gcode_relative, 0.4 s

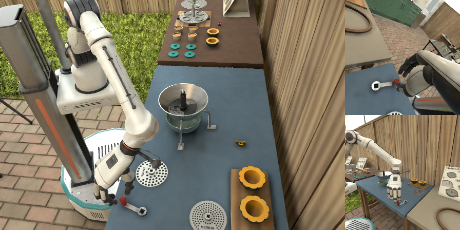R 128 -615 77, 0 1 -100, -96 -28 0, 32, tips 21 40 176, 33 93 178, 9 93 178, -14 57 94, -30 55 85. Base. Camera 242 -1134 923, 13 70 -70, 97 -23 -6

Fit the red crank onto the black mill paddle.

G91 G1 X1.8 Y0.3 Z-11.6 A0.0 B0.0 C0.0 S31.8
